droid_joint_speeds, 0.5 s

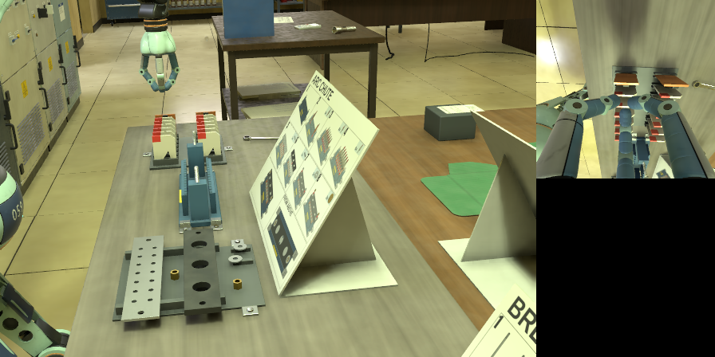R joints -46 33 87 -7 55 78, 379 396 158, 0 -1 -100, 88 -47 1, 12, tips 0 -17 144, 10 6 143, -10 6 143. Torso joints 283. Base. Camera 448 -1238 530, 12 92 -37, 99 -14 -3

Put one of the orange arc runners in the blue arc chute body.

[-0.01, 0.10, 0.00, -0.01, -0.10, 0.08, 0.81, 0.000, -0.001, -0.002, 0.000, 0.000, 0.000, 0.000, 0.000, 0.000, 0.000, 0.000, 0.000, 0.000]
